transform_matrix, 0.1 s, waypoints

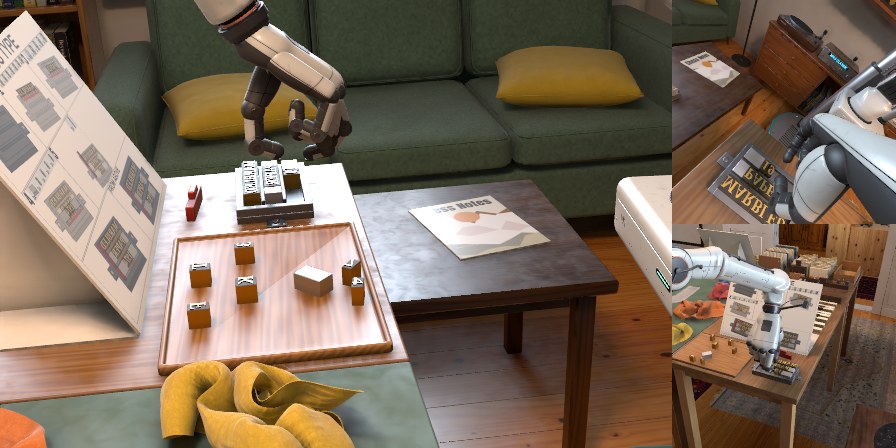R 600 -172 53, 15 2 -99, -96 -22 -15, 12, tips 25 43 155, 25 90 157, 9 63 97, -14 59 85, -31 56 77. Camera 503 997 474, 4 -91 -40, -100 -2 -5
matrix: 0.218 -0.964 0.152 0.600 -0.976 -0.216 0.024 -0.172 0.010 -0.154 -0.988 0.053; gripper: 0.012; thumb: 0.025 0.043 0.155; index: 0.025 0.090 0.157; middle: 0.009 0.063 0.097; ring: -0.014 0.059 0.085; little: -0.031 0.056 0.077

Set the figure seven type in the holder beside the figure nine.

matrix: 0.563 -0.825 0.044 0.562 -0.826 -0.563 0.029 -0.051 0.001 -0.053 -0.999 0.057; gripper: 0.010; thumb: 0.025 0.044 0.155; middle: 0.008 0.062 0.105; ring: -0.014 0.057 0.093; little: -0.030 0.055 0.084
